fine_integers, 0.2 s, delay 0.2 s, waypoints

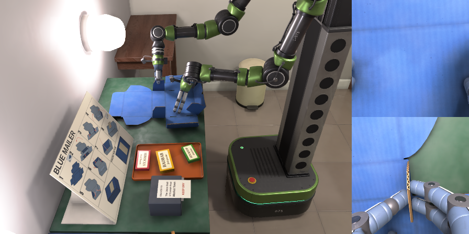R 644 -107 68, 7 0 -100, -1 -100 0, 0, tips 0 -8 144, 12 6 146, -12 6 146. L 547 16 18, 35 -3 -94, -16 -99 -3, 126, tips 0 75 145, 12 -74 147, -12 -75 146. Base. Camera 591 1269 953, -1 -77 -64, -100 6 -5
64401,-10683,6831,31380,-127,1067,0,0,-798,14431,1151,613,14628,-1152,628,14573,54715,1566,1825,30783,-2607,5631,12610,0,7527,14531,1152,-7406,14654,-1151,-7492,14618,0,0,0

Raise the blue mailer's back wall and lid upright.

58411,-10343,6831,30731,-169,6540,11,0,1265,13311,1152,-1170,13748,-1152,-853,13830,54307,1762,385,30840,-2627,5463,11830,0,6443,14944,1151,-7410,14652,-1152,-4393,15318,-6,11,8
